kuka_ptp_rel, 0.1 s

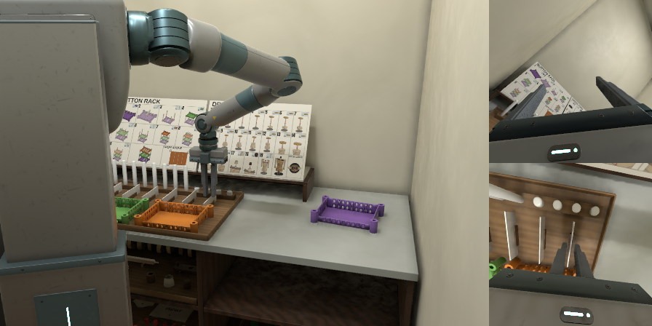R joints 62 60 -99 102 -113 62 -101, 496 -397 59, 0 0 -100, -49 -87 0, 20. L joints -8 21 -24 121 -20 9 94, 525 67 347, 75 -56 37, -57 -25 78, 128. Torso joints 831. Base. Camera -1023 -166 624, 93 -22 -28, -23 -97 0

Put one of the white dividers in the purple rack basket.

R: PTP_REL {A1 -0.34, A2 -0.29, A3 0.00, A4 -0.40, A5 -0.19, A6 -0.28, A7 0.03}
R: GRIP(19.0)
